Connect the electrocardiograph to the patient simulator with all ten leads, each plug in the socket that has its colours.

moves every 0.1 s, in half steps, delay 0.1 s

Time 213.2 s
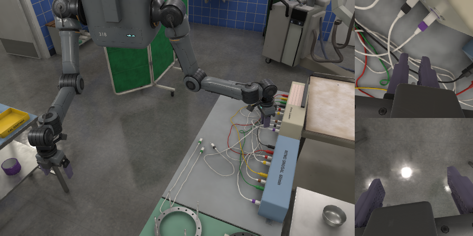C540 R369725432500600500402500519094e371672523 L601729504513599499523496403018e517683542

L468500481497464500500e507500513
L468500481499464501500
L470500481497462500500
L470500481497462500500
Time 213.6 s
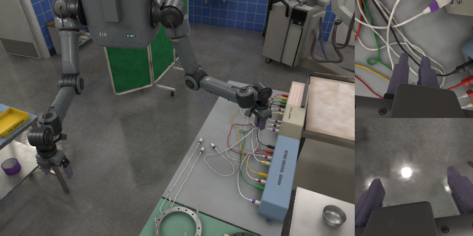C540 R369725432500600500402500519094e371672523 L595729500512599500546494411018e518683545

L469500480496464501500
L470498479496464501500
L469500480497464500500
L468500481497464500500e504498513
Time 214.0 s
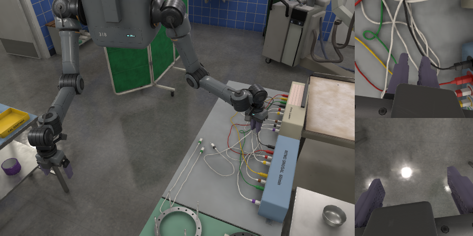C540 R369725432500600500402500519094e371672523 L587728495512599501572492431018e521682548

L468500481497464500500e498500513
L469500480497464500500e500500508
L469500480497464500500e503498509
L469500480497462500500e503498509
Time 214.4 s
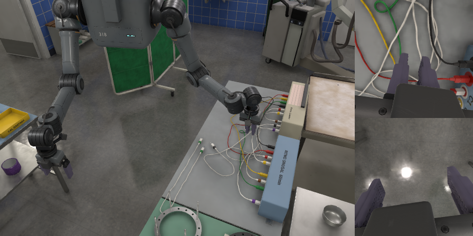C540 R369725432500600500402500519094e371672523 L580729491512599503588490453018e521682551

L469500480497462497500
L469500480497464497500e508496506
L470500481497464500500e507496504
L468500481497462500500e506498503
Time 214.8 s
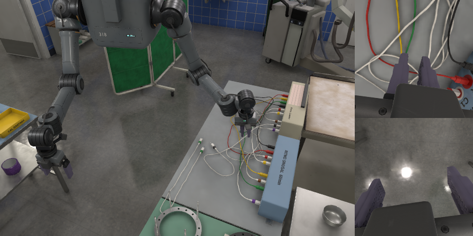C540 R369725432500600500402500519094e371672523 L574729487513599504596488476018e522681552

L469500480497462497500e508496503
L469500480497464497500e513494499
L469500480499464499500e510496496
L469500480499462499500e511496494
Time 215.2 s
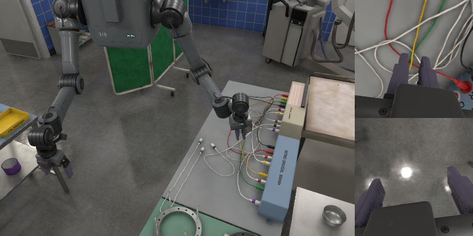C540 R369725432500600500402500519094e371672523 L566729482513599506599486508018e525680552

L469500480499462499500e517494492
L469498480499464499500e513494490
L472498483500468497500e506496492
L477500486500474497500e506498492
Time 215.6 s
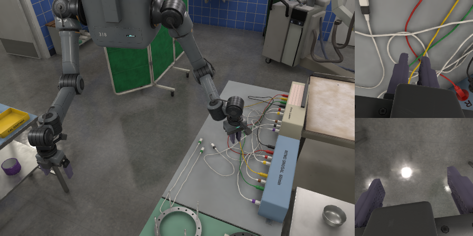C540 R369725432500600500402500519094e371672523 L560728478513599509592485535018e528679550

L486502491499484499500e507498493
Le503500497
hold
hold
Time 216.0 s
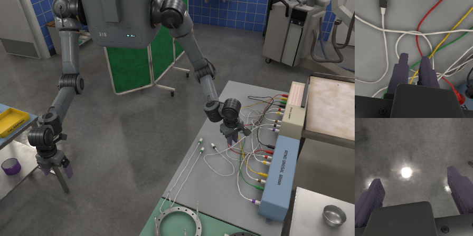C540 R369725432500600500402500519094e371672523 L557729476513599510588484544018e529679549

hold
B499495500
B496484500
B492469500
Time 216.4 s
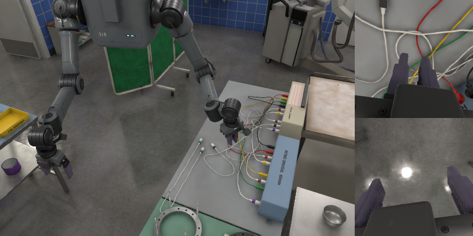C540 R368725433500600500402500519094e368672524 L556728477513599510588484544018e526679551

B489458500
B489454500
B490459500
B493472500
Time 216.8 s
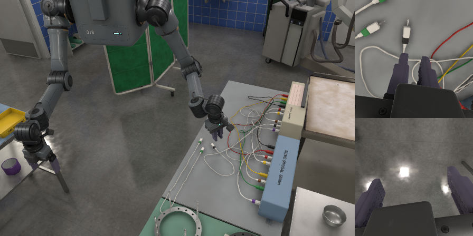C540 R348725442500600500402500519094e351672532 L536729486512599510589484544018e509679559

B497488500
hold
hold
hold
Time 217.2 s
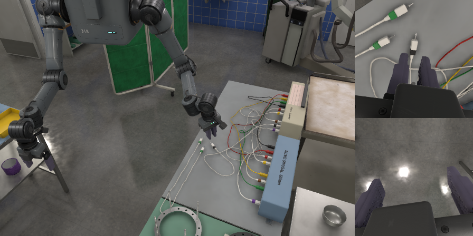C540 R347725443500600500402500519094e348672533 L535728487513599510588484544018e506679560

hold
hold
hold
L503510497504498507500
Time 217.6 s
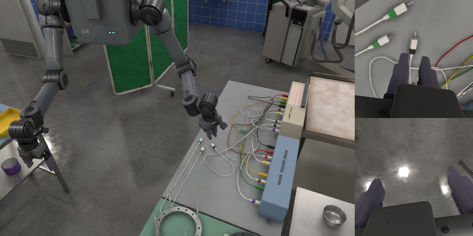C540 R347725443500600500402500519094e348672533 L535729487513599510588484544018e506679560

L506524497508498514500
L511534494514496520500
L513542493518496524500
L513546493517498526500
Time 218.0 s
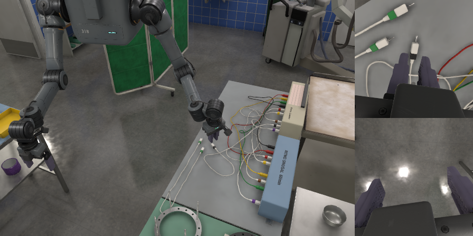C540 R346725443500600500402500519094e348672533 L537736486498598520589493545018e503680549

L509546497515498524500
L503540503510498516500
L500532506
L499518504
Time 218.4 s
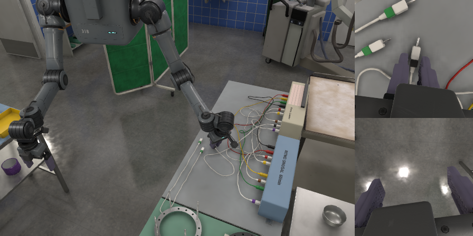C540 R347725443500600500402500519094e348672533 L538745486486595527589500546018e499679539

L499506501
hold
L500500500500500500482
hold
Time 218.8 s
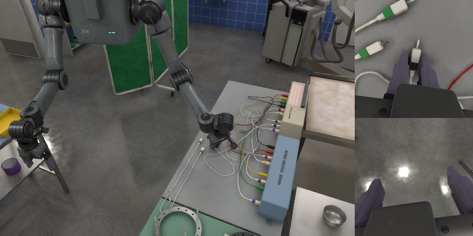C540 R346725443500600500402500519094e348672533 L537745486486595527589500546018e498680539

L500500500
hold
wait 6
L503500500
hold
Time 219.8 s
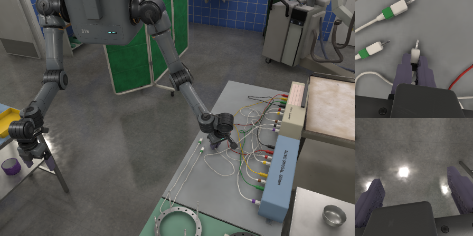C540 R346725443500600500402500519094e348672533 L537746486486595527589500546011e499680539

L501498499
hold
hold
L500492500499506499500
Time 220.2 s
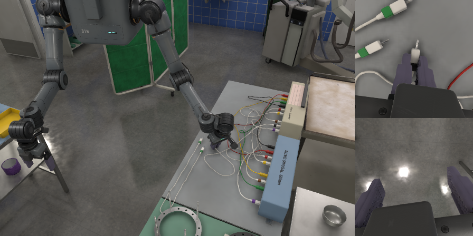C540 R346725443500600500402500519094e348672533 L538745486486595527589500546011e499679539

L500480500494512497500
L500470500492516497500
L499462501490520496500
L499460501489522497500
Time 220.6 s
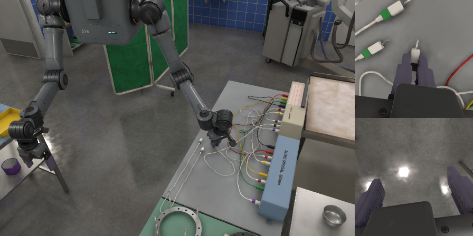C540 R346725443500600500402500519094e348672533 L538740486490597524593500537011e500680545

L500462500489520497500
L500472500492516497500
L500482500496510499500
L500490500497504500500
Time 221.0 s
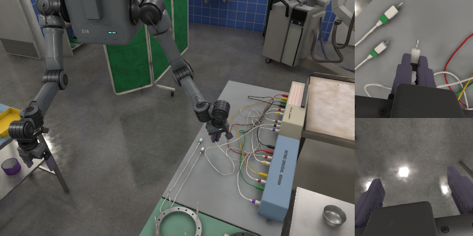C540 R346725443500600500402500519094e348672533 L538733486496598518597500524011e502680551

hold
hold
hold
B501505500
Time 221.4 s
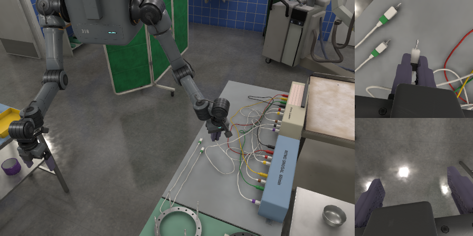C540 R346725443500600500402500519094e348672533 L538732486496599517597500523011e502680551

B504516500
B508531500
B510542500
B511546500
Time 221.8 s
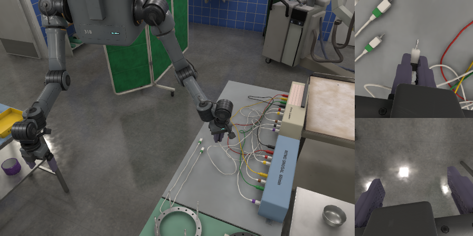C540 R354725439500600500402500519094e359672528 L546732482496599517597500523011e512680546

B510541500
B507528500
B503512500
hold
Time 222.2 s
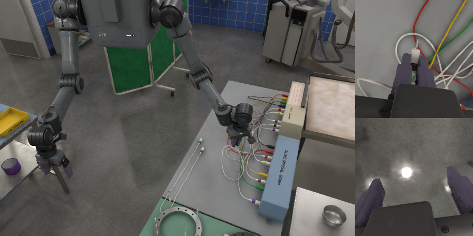C540 R371725431500600500402500519094e372672522 L562732475496599517597500523011e525680540

hold
hold
hold
hold
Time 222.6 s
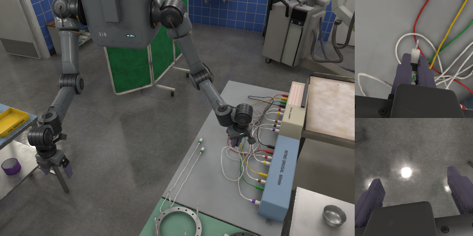C540 R369725432500600500402500519094e371672523 L560732476496599517597500523011e524680541

hold
L500500492500510500500
L502500479500522500500
L502498470503530500500
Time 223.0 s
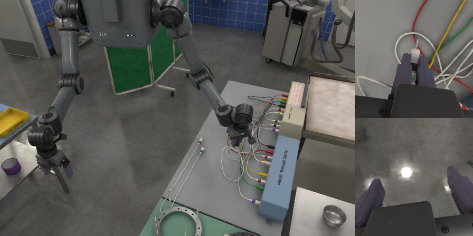C540 R369725432500600500402500519094e371672523 L561732474497599517598500518011e524680539

L500498466503534500500
L502498465503536500500
L502500465501538499500
L502500465500538500500
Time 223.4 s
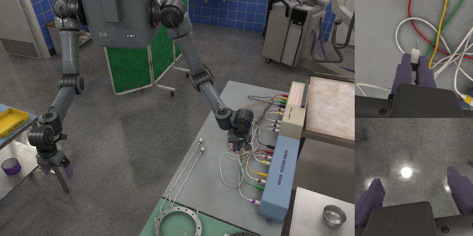C540 R369725432500600500402500519094e371672523 L561732467502598520600500491011e524679533

L502500465501536501500
L502498465503536500500
L503498463501538499500
L502498465501538499500
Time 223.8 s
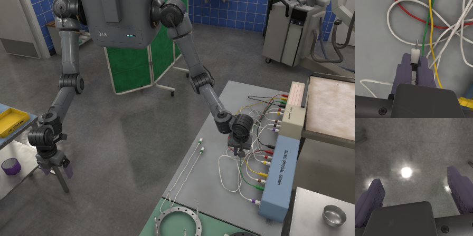C540 R369725432500600500402500519094e371672523 L561732460507598520594500467011e524679529

L500500466501536499500
L502498465501536499500
L502500465501536499500
L502498465500536497500
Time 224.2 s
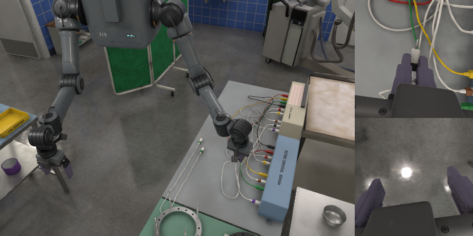C540 R369725432500600500402500519094e371672523 L562732451514597518579500439011e523677523

L502498465501538499500
L503500466501538499500
L502498465500536497500
L500500466500536497500
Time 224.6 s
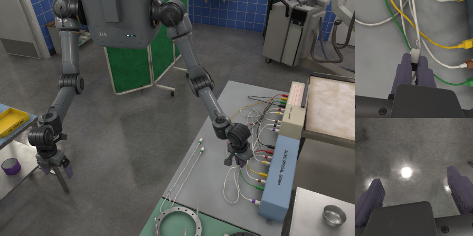C540 R369725432500600500402500519094e371672523 L562731444520597515559500419011e522676519

L502500465501536499500
L503498463501536499500
L503498466499538499500
L502498465499538499500
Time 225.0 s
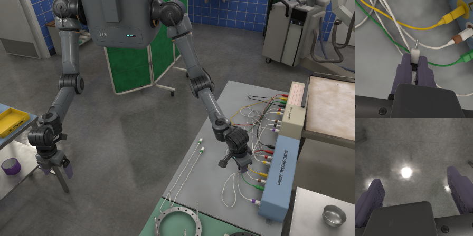C540 R369725432500600500402500519094e371672523 L563731437524596510537500407011e522676516

L500500466500536497500
L502498465500536497500
L502498465500538497500
L502500465500536497500
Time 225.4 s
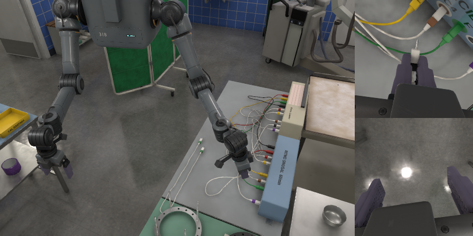C540 R369725432500600500402500519094e371672523 L563731428528596501506500400011e521674513

L503500466499536499500
L505500465499536499500
L505502465500536497500
L509510463500536497500
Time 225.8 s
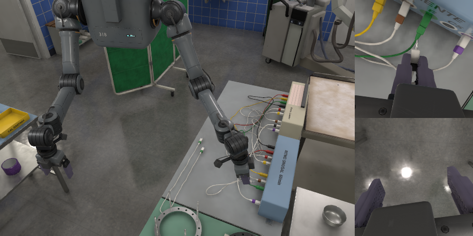C540 R369725432500600500402500519094e371672523 L564731420529595493478500402011e522673510

L514518463499534499500
L517524472499522499500
L519524482500510500500
L511516492
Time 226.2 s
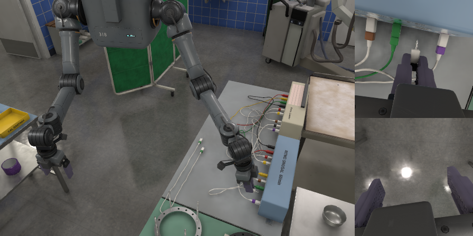C540 R369725432500600500402500519094e371672523 L567736414528595487458500409011e523669505

hold
hold
hold
hold
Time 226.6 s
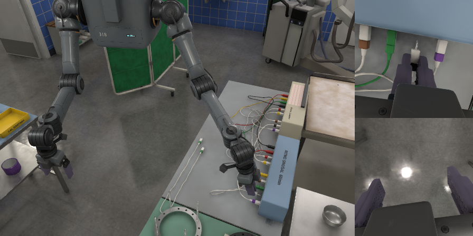C540 R369725432500600500402500519094e371672523 L568737413528595487458500409011e523669504

hold
L497500500
hold
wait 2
L509500497
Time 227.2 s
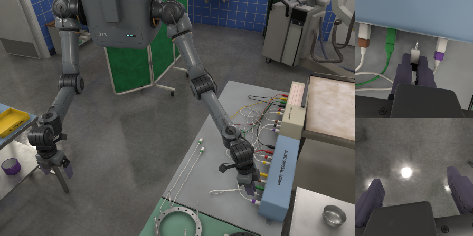C540 R369725432500600500402500519094e371672523 L567737413528595487458500409011e523669504

L516500496
L518498493497500500500
L516500493
L518498493499500499500
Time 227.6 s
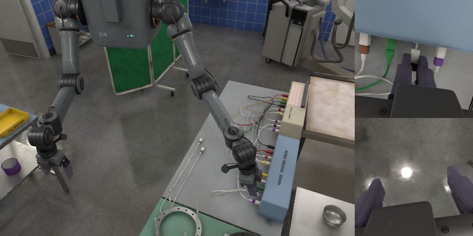C540 R369725432500600500402500519094e371672523 L570737412528595486458499409011e524667502

L520496492499500496500
L520494492
L524494490497500494500
L527492487
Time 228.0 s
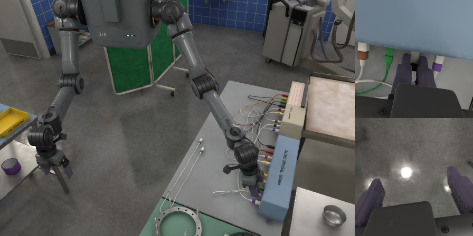C540 R369725433500600500402500519094e371672523 L571737411528595487457500410011e524666501

L527492487
L526490489
L527490487496500493500
hold
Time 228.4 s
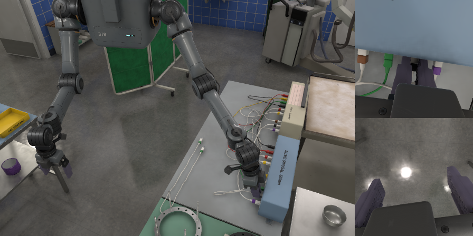C540 R368725433500600500402500519094e371672523 L573737411528595487457501410011e525664499

L526492489
L521492490494500494500
L516492493496500496500
L510494496
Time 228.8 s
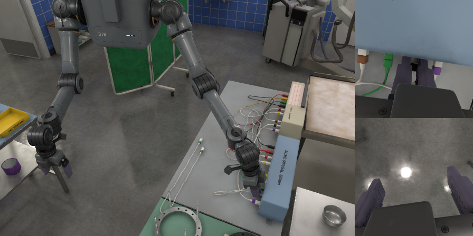C540 R368725433500600500402500519094e371672523 L573737411528595487457500410011e525665500

L507496499497498497500
L503496500499498499500
L499498501500500500500
hold
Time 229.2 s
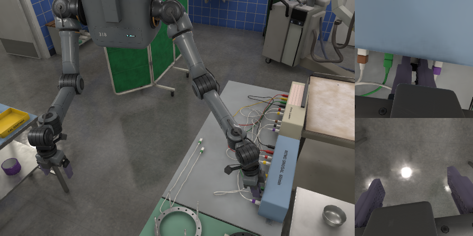C540 R369725432500600500402500519094e371672523 L573737411528595486457500410011e525666501

L497500503
hold
hold
L497500503501500501510
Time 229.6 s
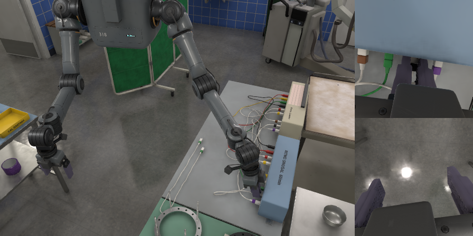C540 R369725432500600500402500519094e371672523 L573737411528595486457500410011e525666501

L497500503501500501507
hold
L497500503
hold
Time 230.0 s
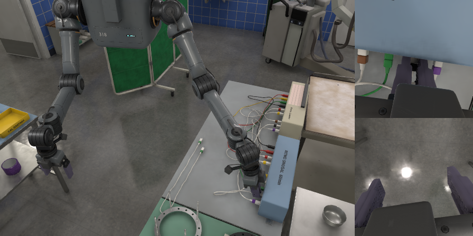C540 R369725432500600500402500519094e371672523 L572737411528595486457500410018e525666501

hold
L497490503
L491470506500498500500
L481462515500492500500
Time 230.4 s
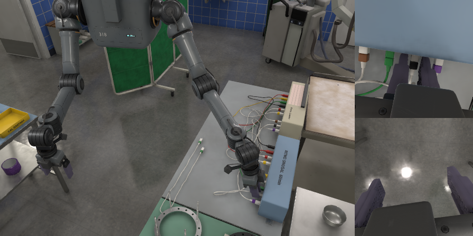C540 R369725432500600500402500519094e371672523 L572735411528595487457500410018e524667503

L473466529501482501500
L464478544501474504500
L461490552501468504500
L461500555501464504500
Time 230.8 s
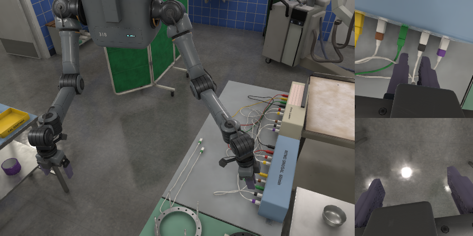C540 R369725432500600500402500519094e371672523 L565729419528596491472499404018e521673511

L461502555501464504500
L461502555501464504500
L461502555501464504500
L461500555500462503500
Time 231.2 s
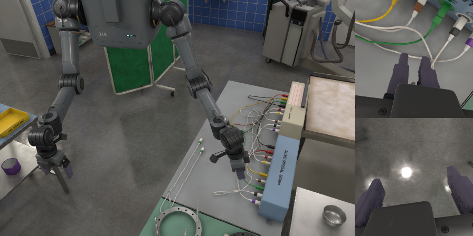C540 R369725432500600500402500519094e371672523 L557729431526597499499499400018e519678520

L461500555500462503500
L463502556500464506500
L463502556500464506500
L461502555499464504500
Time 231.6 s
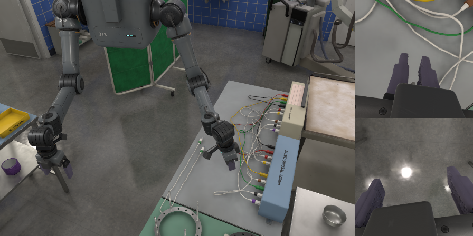C540 R369725432500600500402500519094e371672523 L548729443522597505527499404018e519681529

L461500555499464504500e494510545
L463500556501464504500
L463502556500464503500
L461502555497464503500
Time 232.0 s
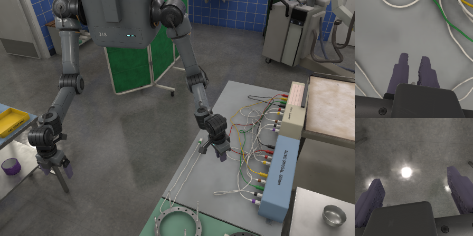C540 R369725432500600500402500519094e371672523 L541729454518598510550500413018e518682537

L460502556499464504500
L461500555499464504500
L463500553497464503500
L461500555497464503500
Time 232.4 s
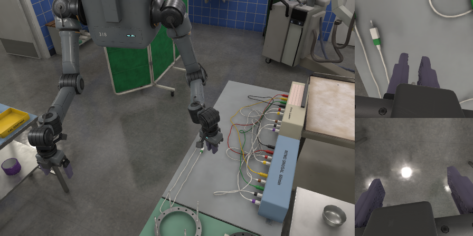C540 R369725432500600500402500519094e371672523 L531729468512599512574499433018e518683550

L461502555499466504500
L469502545497470503500
L479500532499478501500
L489500520500488500500
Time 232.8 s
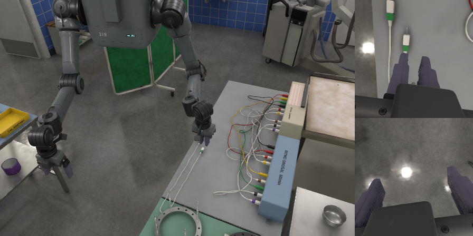C540 R369725432500600500402500519094e371672523 L524729479507599512588499453018e518682559

L496500507
hold
hold
L500518497
